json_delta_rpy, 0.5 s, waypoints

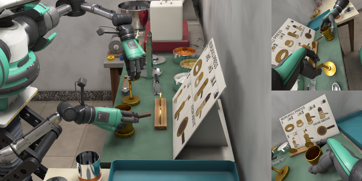R 461 -18 77, 22 84 -50, 97 -25 0, 79, tips 15 0 124, 24 94 125, 7 94 125, -10 40 66, -21 39 60. L 442 218 122, -1 0 -100, -61 80 1, 25, tips 15 -27 125, 23 -67 125, 6 -67 126, -10 -40 66, -22 -39 59. Camera 792 -1240 803, -20 87 -45, 98 20 -4

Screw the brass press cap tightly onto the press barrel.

{"right": {"position": {"x": -0.3, "y": 1.9, "z": -4.0}, "rotation": {"roll": -0.1, "pitch": 0.2, "yaw": 0.1}, "grip": 0.78, "thumb": {"thumb_x": 0.0, "thumb_y": 0.8, "thumb_z": 0.0}, "index": {"index_x": 0.0, "index_y": -1.5, "index_z": 0.0}, "middle": {"middle_x": 0.3, "middle_y": -2.4, "middle_z": 0.0}, "ring": {"ring_x": 0.0, "ring_y": -0.8, "ring_z": 0.8}, "little": {"little_x": 0.1, "little_y": 0.2, "little_z": 0.1}}, "left": {"position": {"x": -1.8, "y": -0.4, "z": -20.0}, "rotation": {"roll": 0.2, "pitch": 0.1, "yaw": -0.1}, "grip": 0.27, "thumb": {"thumb_x": -0.2, "thumb_y": 0.0, "thumb_z": 0.0}, "index": {"index_x": -0.1, "index_y": -1.0, "index_z": 0.0}, "middle": {"middle_x": 0.0, "middle_y": -0.1, "middle_z": 0.0}, "ring": {"ring_x": 0.0, "ring_y": 0.1, "ring_z": 0.0}, "little": {"little_x": 0.2, "little_y": 0.0, "little_z": 0.0}}}
